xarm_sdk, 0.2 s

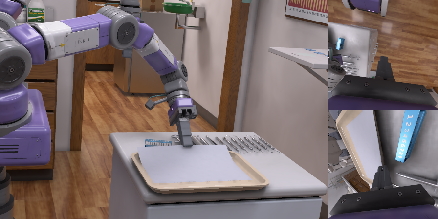R 545 -37 820, 5 -64 -76, 0 76 -64, 1. L 425 279 1018, 0 0 -100, 0 100 0, 0. Camera 40 -1381 1308, 29 92 -26, 96 -28 9
right.set_servo_cartesian([545.0, -37.0, 820.2, -139.8, 2.1, -178.3])
right.set_gripper_position(13)
left.set_servo_cartesian([424.7, 278.5, 1017.7, 179.8, 0.1, 180.0])
left.set_gripper_position(0)

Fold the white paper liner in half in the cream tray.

right.set_servo_cartesian([544.7, -42.5, 826.5, -142.3, 2.3, -178.4])
right.set_gripper_position(0)
left.set_servo_cartesian([425.3, 277.6, 1017.7, 179.8, 0.1, 180.0])
left.set_gripper_position(2)
